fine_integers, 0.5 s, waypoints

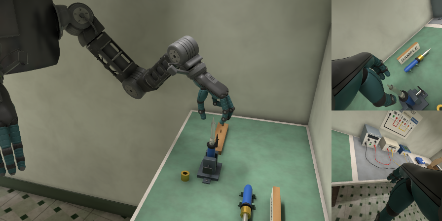R 605 -84 286, 0 0 -100, 100 0 0, 96, tips 15 -12 123, 21 106 124, 4 106 125, -13 107 122. L 578 470 203, 4 3 -100, -86 -51 -5, 47, tips 15 -16 125, 24 -78 125, 6 -78 125, -10 -41 65. Base. Camera 1217 -104 633, -76 48 -43, 53 85 0
60484,-8436,28644,-22216,-22212,2,9600,1494,-1202,12307,2111,10564,12424,395,10632,12533,-1254,10668,12163,57754,47031,20339,-26879,15356,-292,4711,1473,-1609,12460,2399,-7800,12527,644,-7840,12498,-995,-4052,6479,0,0,0

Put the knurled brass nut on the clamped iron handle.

60507,-8437,28654,-22218,-22212,3,9600,1492,-1200,12307,2112,10562,12425,393,10631,12533,-1256,10666,12164,57439,42428,21426,-24480,19242,-231,5139,1479,-1390,12448,2396,-7937,12517,640,-8073,12487,-999,-4055,6495,8,0,-1
